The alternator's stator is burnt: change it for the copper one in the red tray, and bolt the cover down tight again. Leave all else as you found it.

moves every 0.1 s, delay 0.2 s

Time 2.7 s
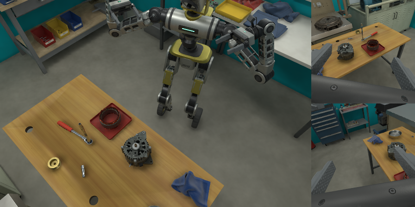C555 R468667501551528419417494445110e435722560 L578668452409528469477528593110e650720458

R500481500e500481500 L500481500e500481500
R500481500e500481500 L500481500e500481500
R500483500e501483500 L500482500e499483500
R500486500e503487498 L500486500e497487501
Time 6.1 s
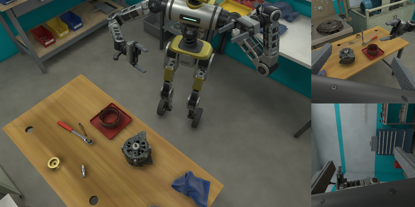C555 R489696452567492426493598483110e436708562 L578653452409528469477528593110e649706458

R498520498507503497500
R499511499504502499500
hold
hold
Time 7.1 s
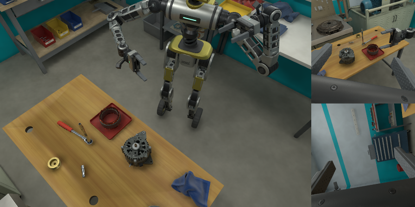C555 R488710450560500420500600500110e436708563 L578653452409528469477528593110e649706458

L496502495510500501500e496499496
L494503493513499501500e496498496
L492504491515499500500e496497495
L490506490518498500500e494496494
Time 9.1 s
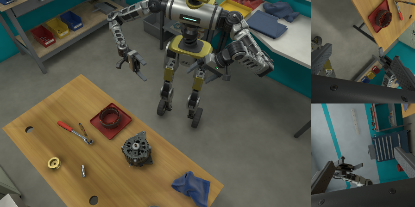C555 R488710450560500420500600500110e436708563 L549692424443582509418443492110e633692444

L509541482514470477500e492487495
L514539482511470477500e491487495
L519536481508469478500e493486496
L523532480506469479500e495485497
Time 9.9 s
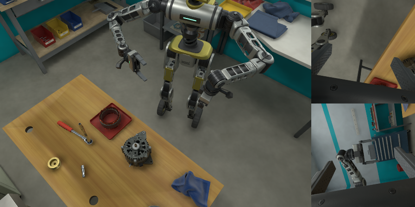C555 R488710450560500420500600500110e436708563 L561723408491599511446505416110e626680439

L530512484496476484500e496491498
L529508485495478486500e497491500
L527505486495481487500e496492499
L524503488495484489500e498493500
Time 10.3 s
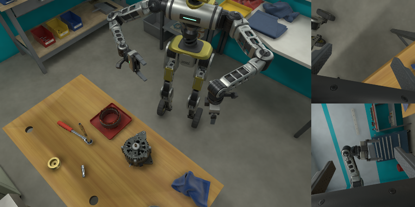C555 R488710450560500420500600500110e436708563 L575730400516598509490511401110e624676439

L520502490495487491500e497493499
L517501492496490493500e499495500
L513500495497492495500e500498500
L508500497498495496500e499498500
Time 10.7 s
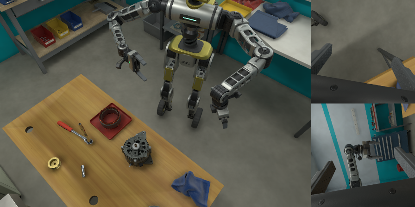C555 R488710450560500420500600500110e436708563 L585732395530595507514503401110e623672439

L504500498499498498500
hold
hold
hold
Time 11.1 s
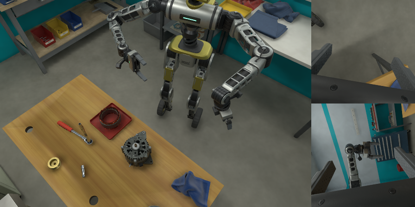C555 R488710450560500420500600500110e436708563 L588732394533594507520500402110e623672439

B500500498
B500500492
B500500483
B500500474
R499500501 L499499500 B500500466
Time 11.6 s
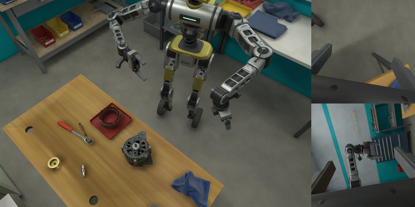C555 R487710451559500419500600500110e436708564 L586732393533594506519500402110e622672438

B500500458
L499500500 B500500450
B500500443
L499500501 B500500437
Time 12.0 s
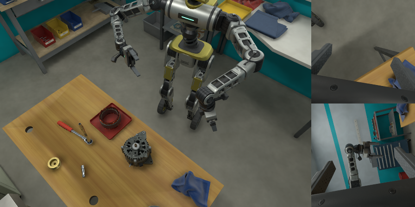C555 R479710458551500414500600500110e439708577 L572732391534594503510500400110e611672432

B500500432
R500500501 L499500500 B500500428
L499500500 B500500424
B500500421
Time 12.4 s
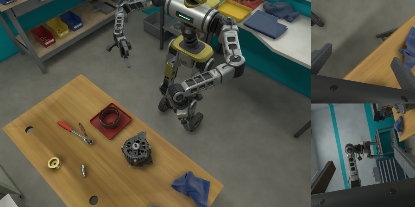C555 R462710477532500405500600500110e447708599 L539732392534594496488500401110e589672425

B500500419
B500500418
B500500419
B500500420
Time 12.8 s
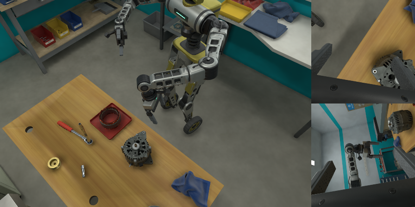C555 R449710503508500400500600500110e463708624 L502732402532594488465500407110e559672421

B500500422
B500500425
B500500429
B500500434
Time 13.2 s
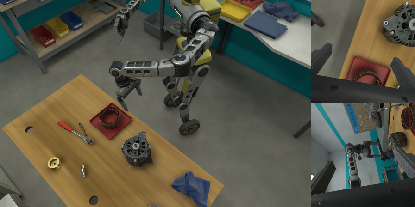C555 R442710531484500401500600500110e486708645 L470732420528594481443500418110e529672425

B500500440
B500500446
B500500453
L501500499 B500500461
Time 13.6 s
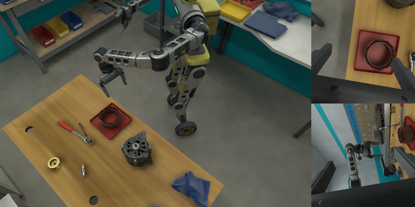C555 R441710551467500406500600500110e507708657 L450732437524594476430500429110e506672433

R499500499 B500500470
B500500478
R500500499 L500500499 B500500487
R500500499 B501500495
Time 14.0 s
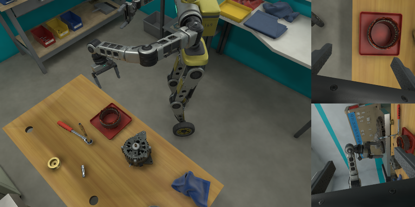C555 R443710566455500411500600500110e522708663 L437732451521594473421500438110e493672440

B505500499
L500500499 B513500500
B523500500
B533500500
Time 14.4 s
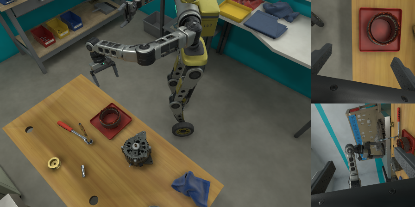C555 R442709568453500412500600500110e523708664 L434732454520594473420500440110e490672442

B541500500
B548500500
B554500501
B559500501
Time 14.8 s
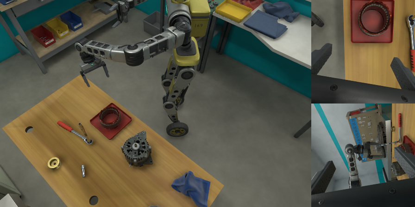C555 R427710568453500412500600500110e510708663 L419732453520594473420500440110e477672441

B563500500
B567500500
B569500500
B569500500
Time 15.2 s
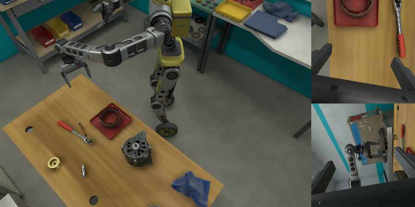C555 R404710567453500412500600500110e485708662 L396732452520594473420500440110e451672440

B568500500
B567500501
B564500501
B559500500
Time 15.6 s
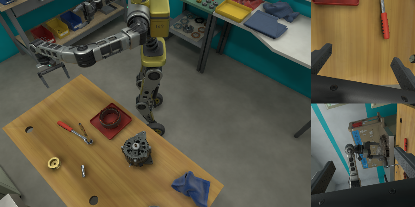C555 R374710565453500412500600500110e454708661 L366732451521594473420500440110e421672439

B554500500
B548500500
B540500500
B532500500
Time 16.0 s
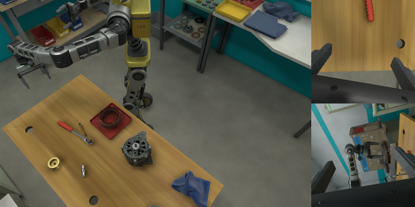C555 R348710564454500411500600500110e428708660 L340732450521594473420500440110e395672438

B524500500
B515500500
B506500501
B500500509
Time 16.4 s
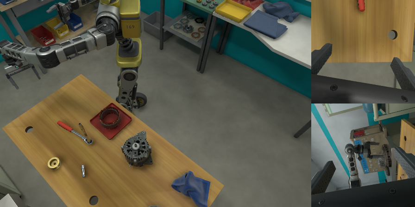C555 R333710564454500411500600500110e413708659 L325732449521594473420500440110e380672437

B499500523
R500500499 L501500499 B500500539
R499500498 L500501498 B500500553
B500500563
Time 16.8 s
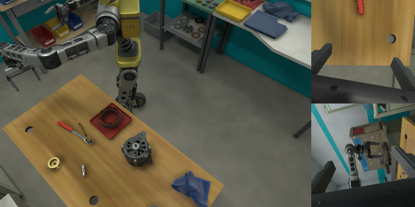C555 R331710558458500409500600500110e408708658 L328732444522594474423500436110e382672435

L501500499500499500500 B500500568
B501500569
B501500566
B500500559
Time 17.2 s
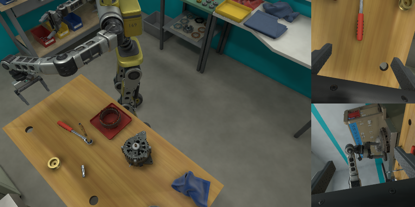C555 R329710535476500403500600500110e387708649 L349732422527594479437500422110e402672425

B500500547
B500500533
L499500501 B500500517
hold
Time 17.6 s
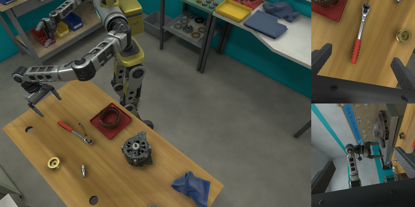C555 R332710516492500400500600500110e369708637 L370732408530594483451500413110e423672419

R500500502 L499499501
hold
L499500500500501500500
hold
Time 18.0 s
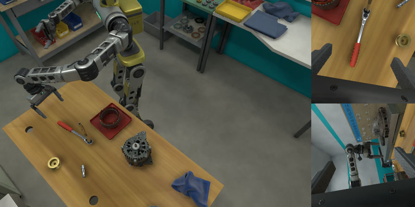C555 R332710514494500400500600500110e366708634 L372732407530594484452500412110e427672418

hold
L500501500500500500460
L501508500500500500460
L501518500500500500460
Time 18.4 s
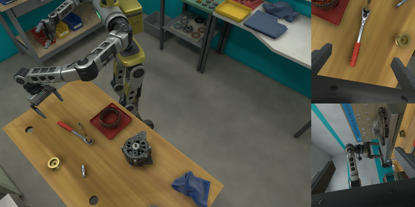C555 R332710514494500400500600500110e366708634 L371732407530594484452500412107e426672418

L502530501500501500470
L503540501
L503546501500501500500
L503548501500501500500
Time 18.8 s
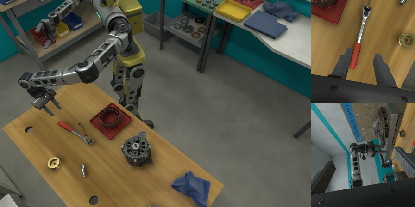C555 R332710514494500400500600500110e366708634 L372742407530594483451500413040e426675418

L503547501500502500500
L503542501
L502531501
L501520501
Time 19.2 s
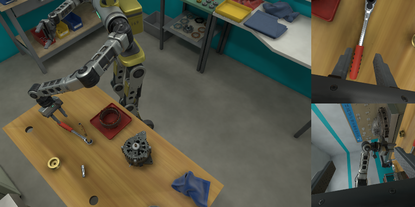C555 R332710514494500400500600500110e366708634 L373762407530594483449500414040e425684420

L500510500
hold
hold
hold
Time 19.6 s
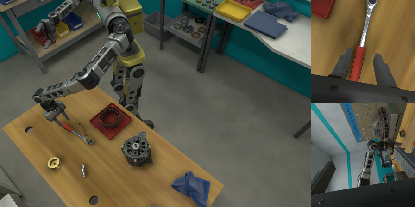C555 R332710514494500400500600500110e366708634 L374770407530594483449500414040e424689421

hold
L503508499
L506517497
L509527495500499500500
L510533495500498500500
L510532495
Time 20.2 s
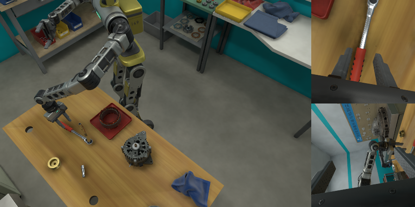C555 R332710514494500400500600500110e366708634 L375773407530594483449500414040e424691421

L508527496
L507521496500499501500
L505516497
L503509499500500500500
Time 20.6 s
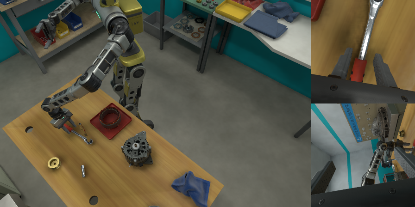C555 R332710514494500400500600500110e366708634 L379786405530594483451500413040e424698423

hold
L500500500
hold
L500500500500500500460
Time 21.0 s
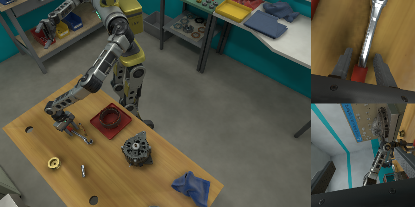C555 R332710514494500400500600500110e366708634 L381791404530594484451500413040e424700424

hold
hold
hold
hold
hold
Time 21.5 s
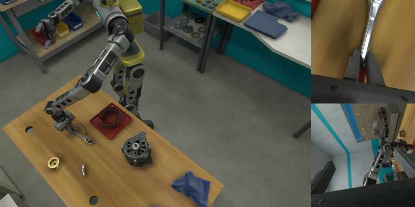C555 R332710514494500400500600500110e366708634 L381791404530594483451500413013e424700424

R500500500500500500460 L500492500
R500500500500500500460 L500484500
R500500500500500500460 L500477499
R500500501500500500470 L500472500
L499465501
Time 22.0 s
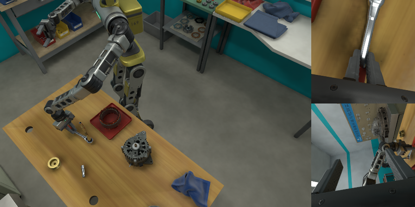C555 R332710514494500400500600500070e366708634 L381788404529594484451500413013e425699423

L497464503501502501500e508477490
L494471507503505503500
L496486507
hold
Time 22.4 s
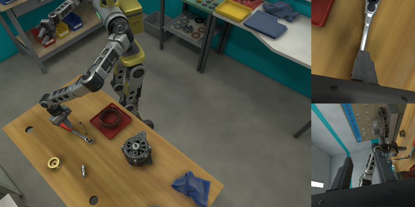C555 R332710514494500400500600500040e366708634 L380776404529594483451500413000e429690419

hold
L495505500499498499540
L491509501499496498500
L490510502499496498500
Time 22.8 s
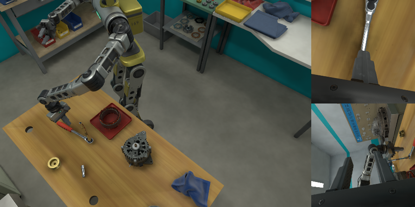C555 R332710514494500400500600500040e366708635 L379770406526595485447501415000e430688418

L491509501498496498500
L494506500
hold
hold
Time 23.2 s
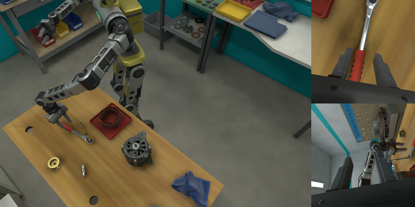C555 R332710514494500400500600500040e366708635 L375774407530594484453500412040e423691422

hold
L502506499
L505513498
L508520497500499500500
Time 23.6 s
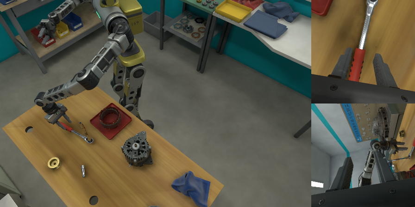C555 R332710514494500400500600500040e366708635 L374775407530594484453500412040e422692423

L510524496
L509524496
L507522497
L506518497
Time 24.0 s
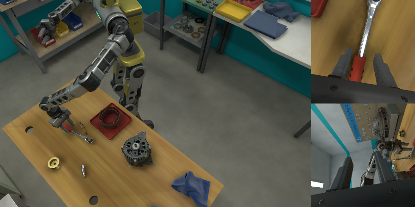C555 R332710514494500400500600500040e366708635 L378784405531594484454500411040e423696423

L505513498
L503507499
hold
hold
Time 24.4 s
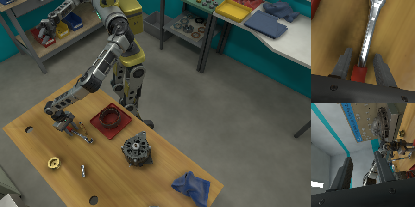C555 R332710514494500400500600500040e366708635 L381791404531594484454500411040e423700425

L500500500500500500460
hold
hold
hold
hold
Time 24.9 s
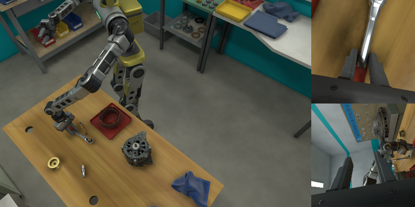C555 R332710514494500400500600500040e366708635 L380791404530594484454500411013e423701425

hold
L500495500
L500490500
L500486499
L499486500
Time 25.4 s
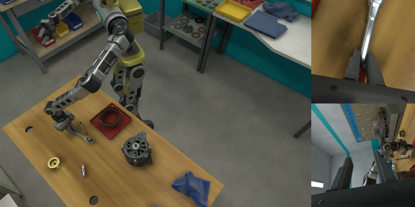C555 R332710514494500400500600500040e366708635 L380791404530594484453500411013e424700424

L499485500
L500486500
L500491500
hold
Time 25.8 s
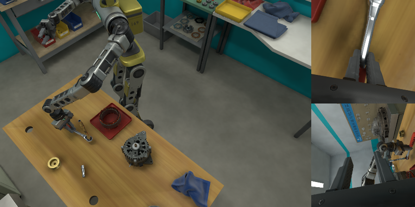C555 R332710514494500400500600500040e366708635 L380785404530594485454500411013e425697422

hold
L500489500
L500479501
L496467504501502500500
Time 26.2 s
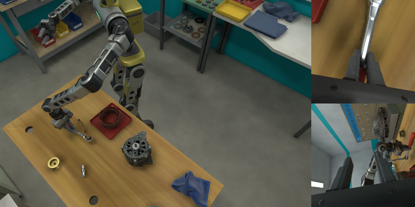C555 R332710514494500400500600500040e366708635 L380783404530594485454500411013e426696422

R500500500 L492462510503505502500
L487468516505509505500
L484479521508512507500
L481487524509514507500
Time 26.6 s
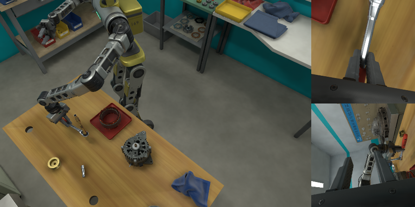C555 R332710514494500400500600500040e366708634 L378770407526596486449501414013e429689418

L481490524508513507500
L481491525508513508500
L482490526508513508500
L483490526507513509500e501496499
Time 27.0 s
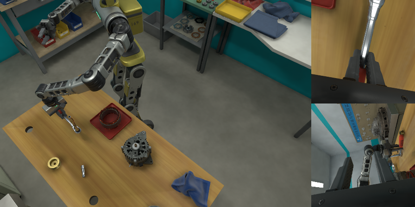C555 R332710514494500400500600500040e366708634 L370765417512599495432505426013e431687417

L482490527507513509500e500497500
R501500500 L483490527506513509500e500499500
L483489528506513509500
L484488528507512510500
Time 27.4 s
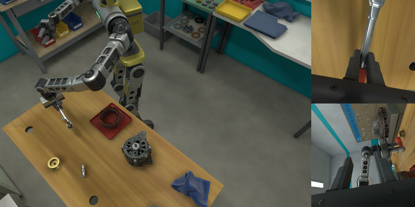C555 R332710514494500400500600500040e366708634 L362761429498600506418502442013e432686417

L484487529507512510500
L485486529506512511500
L485485530505512511500
L486484530505512511500
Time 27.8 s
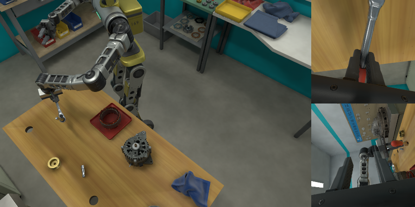C555 R332710514494500400500600500040e366708634 L355756441485597519409494459013e432687417

L486483530506512512500
L487483529505511513500
L488483530505510513500
L488481530505510513500e500500500
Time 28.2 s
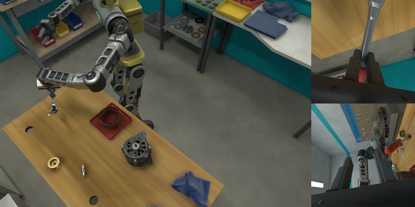C555 R332710514494500400500600500040e366708634 L348750454472590532405480475013e432689417

L488481530504510514500e498501501
L489480529504509515500e499503501
L490479530504509515500e500504501
L491479529504508515500e498505502
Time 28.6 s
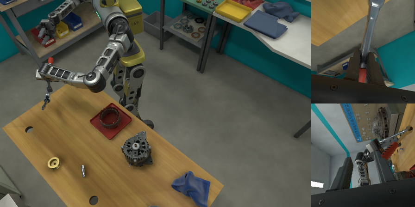C555 R332710514494500400500600500040e366708634 L343743468460580544409461487013e432690417

L491478528504508515500e500505501
L493479527503507516500e500505501
L493478526503506517500e500504501
L494480524502505515500
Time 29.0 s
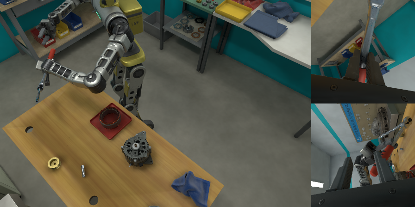C555 R332710514494500400500600500040e366708634 L339734480449566555419442494013e431693418

L495482520502504514500
L496484517502503513500
L497485516501502512500
L497484516501501514500
